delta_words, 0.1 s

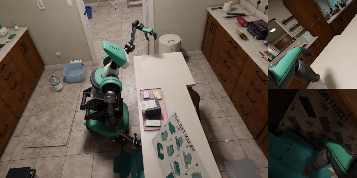R -62 1814 965, -17 98 -8, 99 17 2, 96, tips 15 -12 123, 21 106 124, 4 106 125, -13 107 122, -28 103 103. L 102 924 1688, 37 91 -19, -81 42 40, 63, tips 14 -8 124, 24 -86 125, 6 -85 125, -10 -40 66, -21 -39 60. Base. Camera 2007, -6 68 73, 100 8 0

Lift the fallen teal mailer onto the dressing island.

R right 1 down 6t500500500i500500500m500500500r500500500l500501499 L right 0 open 1t500500500i500501500m500500500r500500501l500500500 B500500500
